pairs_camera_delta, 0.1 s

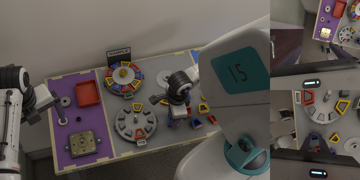R 143 115 1251, 1 53 85, -15 -84 53, 34. L -270 116 941, 1 53 85, 82 -49 30, 128. Camera 1140, -1 -53 -85

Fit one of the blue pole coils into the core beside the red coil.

R: position x=-2 y=-6 z=-11 rotation rx=+0.0 ry=+0.1 rz=+0.2 grip=-8 | L: position x=+0 y=+0 z=+0
